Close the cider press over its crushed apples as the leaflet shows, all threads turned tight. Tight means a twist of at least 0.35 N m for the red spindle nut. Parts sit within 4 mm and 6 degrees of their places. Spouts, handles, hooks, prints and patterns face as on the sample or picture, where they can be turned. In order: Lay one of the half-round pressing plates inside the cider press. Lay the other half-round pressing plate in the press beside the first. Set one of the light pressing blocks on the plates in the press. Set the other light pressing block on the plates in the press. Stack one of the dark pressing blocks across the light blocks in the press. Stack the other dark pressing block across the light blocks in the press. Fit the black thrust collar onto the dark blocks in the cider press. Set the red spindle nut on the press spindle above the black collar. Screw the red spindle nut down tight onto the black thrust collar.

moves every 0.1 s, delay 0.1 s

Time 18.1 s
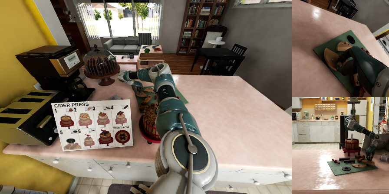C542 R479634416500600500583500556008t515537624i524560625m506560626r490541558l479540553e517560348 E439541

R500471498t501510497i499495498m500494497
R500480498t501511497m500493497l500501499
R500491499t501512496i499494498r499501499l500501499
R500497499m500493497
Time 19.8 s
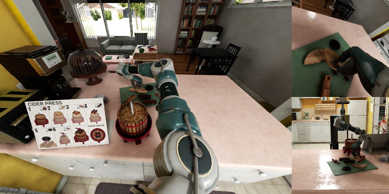C542 R478623417499600500584500555007t516537624i524559625m506559626r490543556l478542551e518555348 E439541

hold
hold
hold
hold
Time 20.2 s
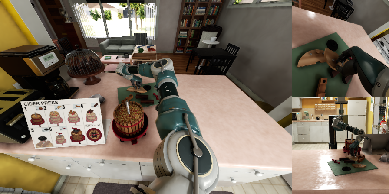C542 R479623416500600500583500555008t516537624i524559625m507559625r490543556l478542551e519555348 E439541

hold
hold
hold
hold
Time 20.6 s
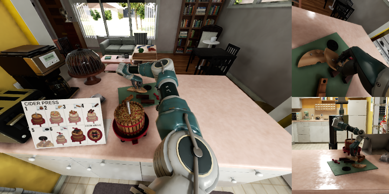C542 R479623417500600500584500555008t516537624i524559625m507559625r490543556l478542551e519555348 E439541

hold
hold
R501493495500497500500
R502487491500494500500
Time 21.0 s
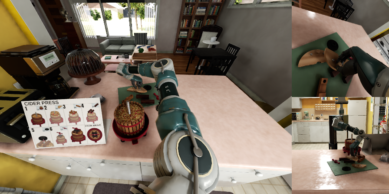C542 R479623417500600500584500555008t516537624i524559625m507559625r490543556l478542551e519555348 E439541

R503482487500490500500
R504482485500486500500
R504482483500482500500
R505483482501481499500
